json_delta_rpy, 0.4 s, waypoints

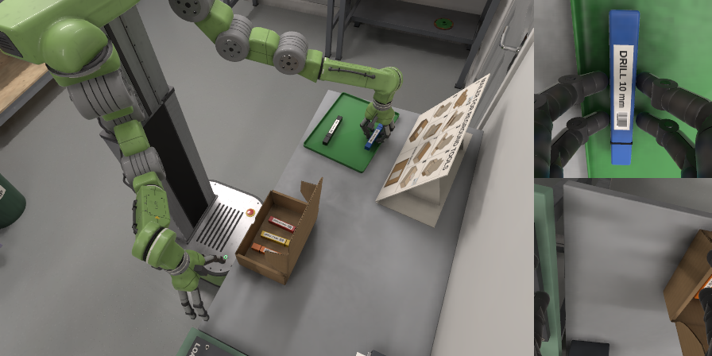R 392 -410 949, 23 6 -97, -24 97 0, 126, tips 19 -74 147, 18 74 147, -18 74 147, -18 -74 147. L 619 347 820, 1 0 -100, -99 14 -1, 20, tips 19 17 147, 18 -20 146, -18 -19 147, -18 20 146. Base. Camera 738 -583 1900, -31 47 -83, 90 44 -9

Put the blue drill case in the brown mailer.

{"right": {"position": {"x": 0.1, "y": 0.1, "z": 0.1}, "rotation": {"roll": 0.0, "pitch": 0.1, "yaw": 0.0}, "thumb": {"thumb_x": 0.0, "thumb_y": -0.2, "thumb_z": -0.1}, "index": {"index_x": 0.0, "index_y": -0.3, "index_z": 0.5}, "middle": {"middle_x": 0.0, "middle_y": -0.1, "middle_z": 0.1}, "ring": {"ring_x": 0.0, "ring_y": -0.2, "ring_z": 0.4}}, "left": {"position": {"x": 0.1, "y": 0.1, "z": -0.1}, "grip": 0.10, "thumb": {"thumb_x": 0.0, "thumb_y": -7.8, "thumb_z": -0.9}, "index": {"index_x": 0.0, "index_y": 3.4, "index_z": -0.8}, "middle": {"middle_x": 0.0, "middle_y": 3.9, "middle_z": -1.0}, "ring": {"ring_x": 0.0, "ring_y": -3.5, "ring_z": -0.9}}, "base": {"forward": 0.1, "left": 0.1, "turn_left": 0.0}}
